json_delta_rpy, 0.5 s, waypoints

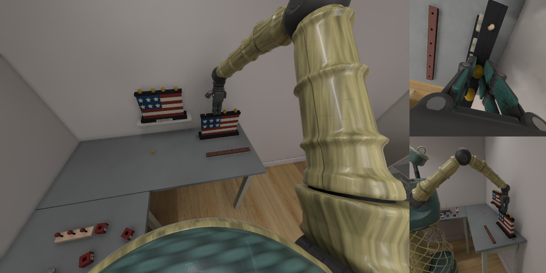R 876 -251 219, 0 1 -100, 100 -3 0, 18. Base. Head -12 44. Camera 131 -17 726, 71 -15 -69, -20 -98 0

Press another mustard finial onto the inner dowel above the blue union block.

{"arm": {"position": {"x": 0.0, "y": 0.0, "z": -12.0}, "rotation": {"roll": -0.4, "pitch": 0.3, "yaw": 0.2}, "grip": 0.00}, "base": {"forward": -0.4, "left": 0.0, "turn_left": -0.1}}
